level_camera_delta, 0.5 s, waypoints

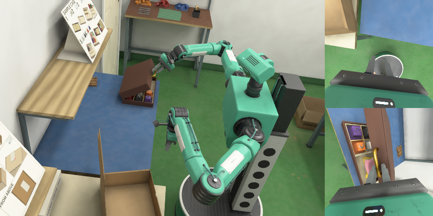R 86 1056 1762, -69 72 -9, -73 -69 4, 16. L 162 1079 1102, -11 99 1, 6 -1 100, 22. Base. Camera 2007, 8 61 79, 99 -13 0

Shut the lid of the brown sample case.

R523536499499499507499 L500500500499500499500 B500500500
